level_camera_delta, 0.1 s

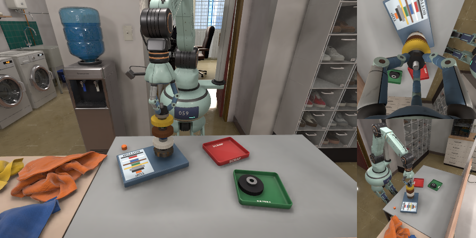R -57 252 566, 0 100 0, 39 0 92, 30, tips 0 -23 146, 18 12 146, -20 12 146. Base. Camera 480, 0 46 89, 100 0 0

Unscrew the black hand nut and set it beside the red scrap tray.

R500500500500500500487t500506498i493494497m507495497 B500500500
